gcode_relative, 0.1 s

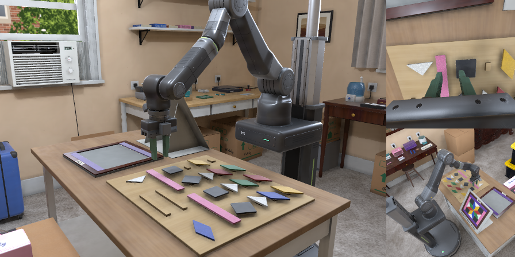R 646 13 79, -1 -1 -100, -100 -3 1, 33. Base. Camera 1174 888 428, -59 -77 -25, -80 60 0

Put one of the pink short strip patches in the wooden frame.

G91 G1 X5.3 Y19.3 Z-4.7 A0.3 B-0.3 C-0.3 S33.3
